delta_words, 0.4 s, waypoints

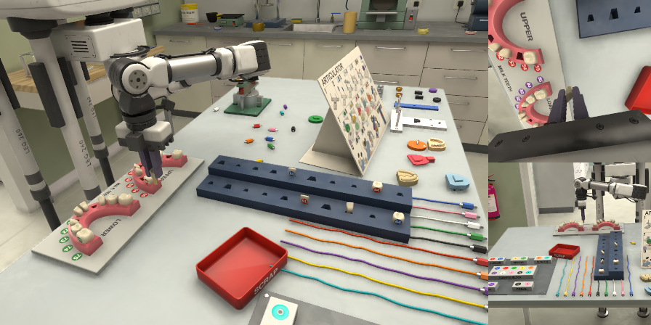R -230 401 642, 2 100 0, 95 -2 -31, 13. Base. Camera 531, -3 52 86, 100 5 0

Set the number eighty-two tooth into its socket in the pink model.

R left 139 down 12 near 6 cw 25 tipleft 1 close 13 B500500500
